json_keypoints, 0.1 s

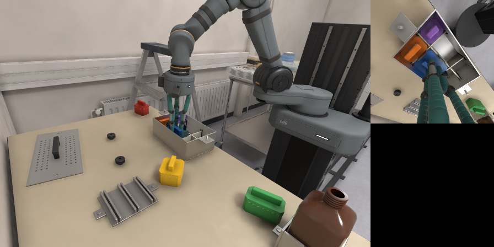R 464 -274 65, 0 -1 -100, -100 2 -1, 22. Base. Camera 876 233 409, -60 -66 -45, -76 64 7
{"arm": {"points": [463.7, -273.2, 184.6, 485.4, -274.6, 64.7, 443.2, -273.5, 64.5]}, "base": [0.0, 0.0, 0.000]}

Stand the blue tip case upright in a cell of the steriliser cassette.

{"arm": {"points": [463.6, -273.2, 184.6, 493.0, -274.7, 64.7, 435.5, -273.3, 64.5]}, "base": [0.1, 0.0, 0.000]}
